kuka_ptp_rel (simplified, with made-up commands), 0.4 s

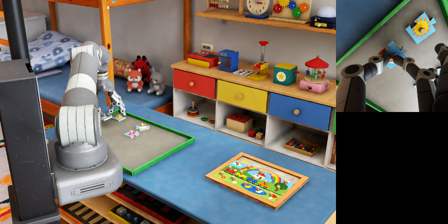R joints -73 70 -9 39 -16 85 60, 316 728 72, 0 -1 -100, 96 -30 0, 6, tips 0 -17 175, 30 94 176, 0 12 177, -30 94 176. Torso joints 740. Base. Camera -130 -1078 845, 37 84 -39, 91 -40 -2

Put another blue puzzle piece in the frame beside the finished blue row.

PTP_REL {A1 2.27, A2 -6.95, A3 1.38, A4 11.91, A5 1.35, A6 -6.80, A7 -4.29}
GRIP(0.0)
